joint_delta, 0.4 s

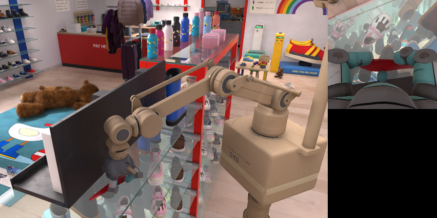R joints -10 69 105 -5 88 13, 793 110 1259, 4 -8 -100, 100 -5 5, 44, tips 0 -31 108, 28 16 109, -30 17 109. Torso joints 433. Camera 933 868 1879, -35 -84 -41, -92 38 0

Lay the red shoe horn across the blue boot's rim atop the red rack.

R500489488500499501483t500502500i496498499m504497499
